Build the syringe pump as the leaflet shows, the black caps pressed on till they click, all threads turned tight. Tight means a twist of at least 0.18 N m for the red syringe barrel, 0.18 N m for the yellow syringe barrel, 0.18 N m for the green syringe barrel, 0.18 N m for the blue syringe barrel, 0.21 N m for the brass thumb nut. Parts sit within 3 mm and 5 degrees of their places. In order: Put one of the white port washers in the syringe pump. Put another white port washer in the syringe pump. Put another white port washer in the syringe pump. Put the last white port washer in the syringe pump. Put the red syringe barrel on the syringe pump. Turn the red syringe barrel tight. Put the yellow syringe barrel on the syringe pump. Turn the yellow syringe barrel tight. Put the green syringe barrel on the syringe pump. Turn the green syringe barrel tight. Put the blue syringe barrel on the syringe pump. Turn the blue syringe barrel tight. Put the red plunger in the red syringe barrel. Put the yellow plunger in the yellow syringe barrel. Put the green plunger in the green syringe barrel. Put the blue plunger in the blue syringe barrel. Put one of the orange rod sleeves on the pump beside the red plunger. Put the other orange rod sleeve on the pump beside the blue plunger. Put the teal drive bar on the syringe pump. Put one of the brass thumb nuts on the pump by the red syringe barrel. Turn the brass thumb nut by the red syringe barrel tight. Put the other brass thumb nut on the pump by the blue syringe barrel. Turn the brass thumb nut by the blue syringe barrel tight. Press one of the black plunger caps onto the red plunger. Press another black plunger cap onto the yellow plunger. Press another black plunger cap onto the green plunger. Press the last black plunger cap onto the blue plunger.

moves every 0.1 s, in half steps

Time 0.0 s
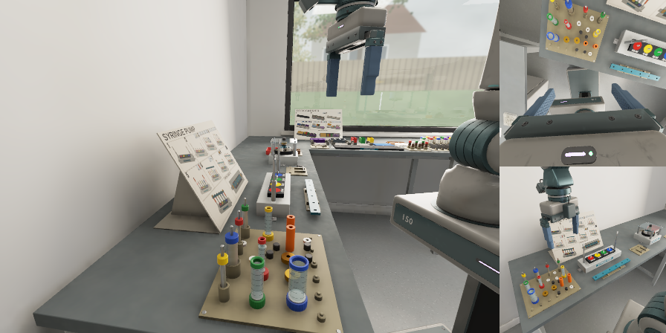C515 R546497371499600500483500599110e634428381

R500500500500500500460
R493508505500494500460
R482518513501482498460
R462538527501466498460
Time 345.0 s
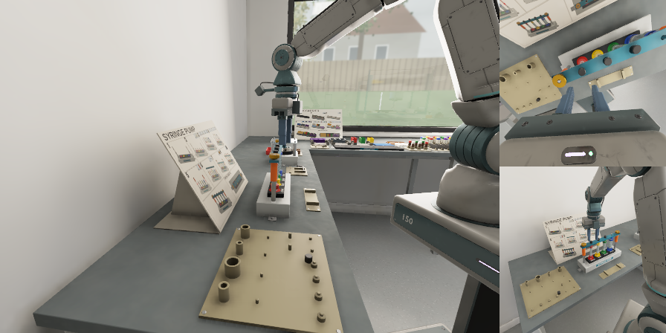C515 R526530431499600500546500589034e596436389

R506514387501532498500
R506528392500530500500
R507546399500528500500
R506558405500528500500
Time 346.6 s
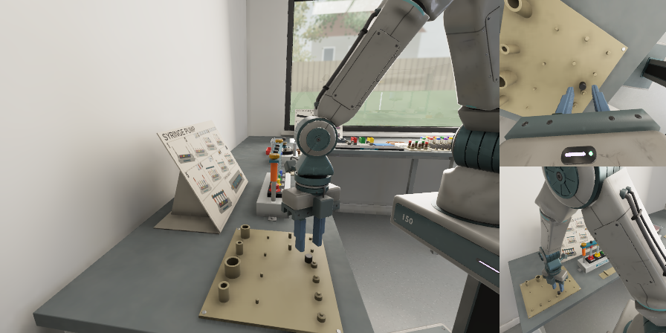C515 R530574363500600500591500541034e584446359

hold
hold
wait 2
R500518500
R500534500
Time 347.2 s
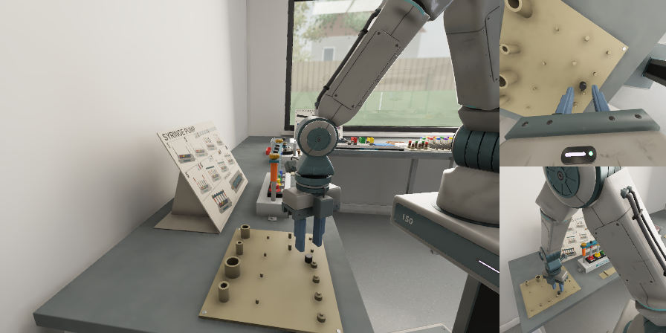C515 R530575363500600500591500541034e584446360

R498540499
R498530499
R500518500
hold
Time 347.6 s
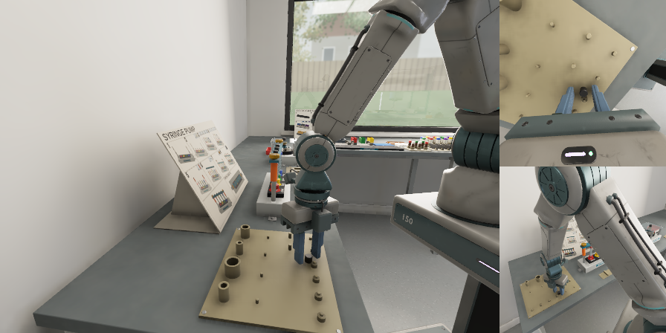C515 R530581363500600500591500541034e579449359

hold
R500498500500500500466
hold
hold
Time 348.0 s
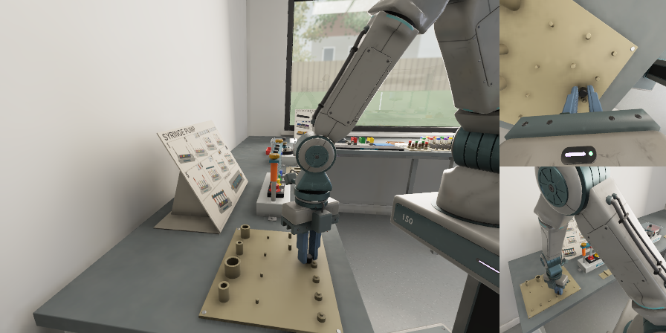C515 R530581363500600500591500541015e579449359

hold
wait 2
R499486506500498500500
R500470516500496500500
R501444537500492500500
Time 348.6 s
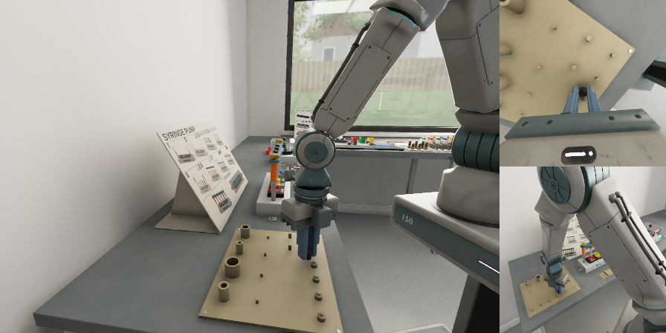C515 R530579364500600500591500542015e581448360

R499426556498488499500
R498416572498482499500
R497416578500480500500
R497418580500480500500
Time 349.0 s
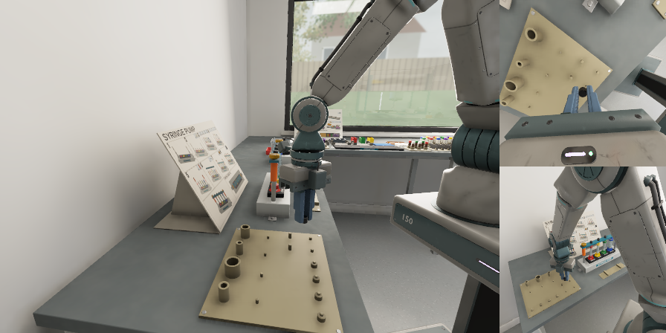C515 R529565375500600499586501551015e590440369

R497420580501480498500
R498420583501480498500
R496420582500480500500
R498420583500480500500
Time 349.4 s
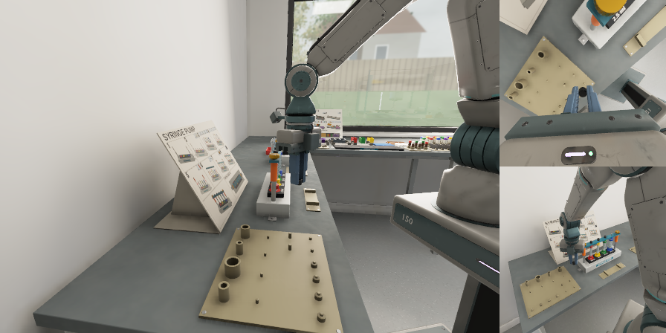C515 R529546394500600500577500564015e598435377

R497424585500478500500
R498436592500478500500
R498450601500476500500
R496472609500474500500
